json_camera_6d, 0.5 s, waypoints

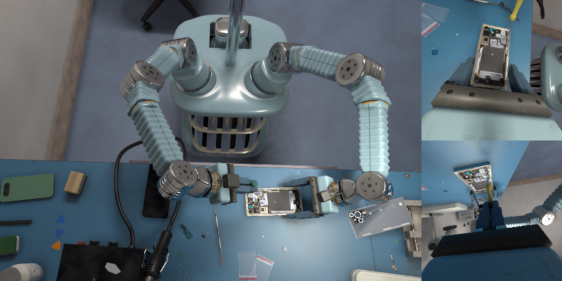R 106 121 842, 81 14 57, -7 -94 33, 8. L 226 169 906, -75 24 61, -3 -94 34, 77. Camera 930, 1 -34 -94
{"right": {"position": [0.106, 0.121, 0.842], "rotation": [-0.585, 0.305, 0.751, -0.070, -0.942, 0.327], "gripper": 0.008}, "left": {"position": [0.226, 0.169, 0.906], "rotation": [-0.657, -0.235, -0.716, -0.031, -0.941, 0.336], "gripper": 0.077}}

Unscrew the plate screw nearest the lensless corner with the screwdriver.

{"right": {"position": [0.106, 0.120, 0.838], "rotation": [-0.590, 0.222, 0.777, 0.074, -0.943, 0.325], "gripper": 0.000}, "left": {"position": [0.226, 0.170, 0.906], "rotation": [-0.656, -0.235, -0.717, -0.030, -0.941, 0.336], "gripper": 0.067}}
